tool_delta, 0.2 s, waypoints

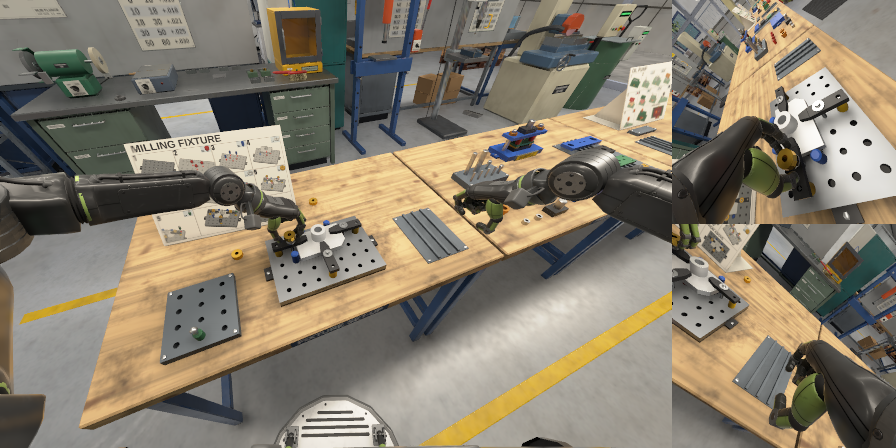R 323 403 393, 0 100 0, -43 0 90, 21, tips 16 21 106, 17 72 108, 6 44 74, -10 40 66, -21 39 60. L -128 474 412, -2 100 -1, -85 -2 -53, 34, tips 15 -22 125, 24 -71 125, 6 -70 125, -10 -42 60, -22 -41 54. Base. Head -1 46. Camera 567, 0 72 69, 100 0 0

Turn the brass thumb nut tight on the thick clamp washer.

R500500498500499502501t499501502m500500500l500500499 L502499498500501442499t500499500i500500500m500501500r500501503l500501502 B500500500 E499499
